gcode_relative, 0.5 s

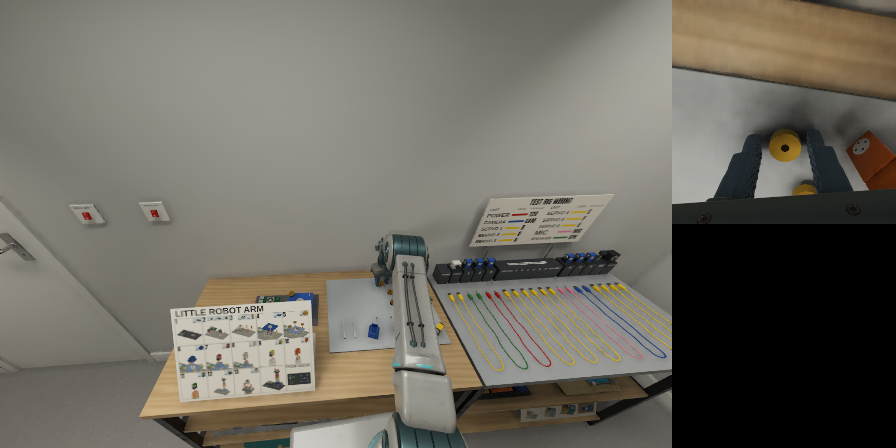R 692 -164 25, 0 0 -100, 19 -98 0, 38. Base. Camera 11 139 859, 81 -10 -57, -12 -99 0

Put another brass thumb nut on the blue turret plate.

G91 G1 X0.4 Y-0.1 Z-0.2 A0.0 B0.0 C0.0 S0.0
